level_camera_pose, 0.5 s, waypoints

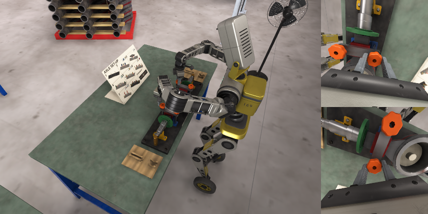R 139 942 1121, 0 100 0, 12 0 -99, 40. L 21 940 877, 0 100 0, -88 0 47, 40. Base. Camera 1933, 0 74 68, 100 -1 0
R535735530500600500512500401040 L505735469500600500412500547040 B500500500

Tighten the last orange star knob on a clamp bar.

R535735530500600500427500432029 L505735469500600500489500599029
